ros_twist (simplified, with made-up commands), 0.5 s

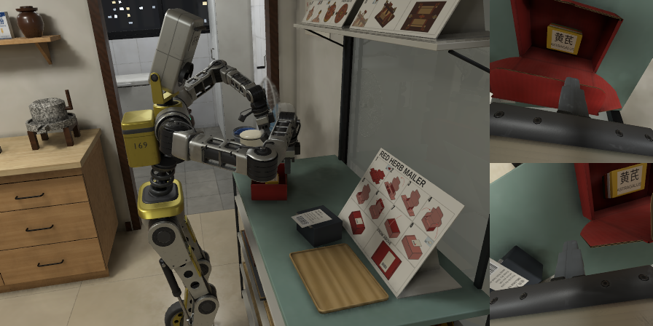R 444 -124 171, 6 20 -98, 28 94 21, 0. L 440 102 212, 25 -7 -97, 28 96 0, 0. Base. Camera 52 -1357 754, 17 90 -39, 98 -21 -6

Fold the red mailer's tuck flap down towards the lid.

right_twist: {linear: {x: 0.000, y: 0.000, z: 0.000}, angular: {x: 0.00, y: 0.00, z: 0.00}}
right_gripper: {position: 0.000}
left_twist: {linear: {x: 0.023, y: -0.006, z: -0.034}, angular: {x: 0.00, y: 0.00, z: 0.00}}
left_gripper: {position: 0.000}
cmd_vel: {linear: {x: 0.000, y: 0.000}, angular: {z: 0.000}}
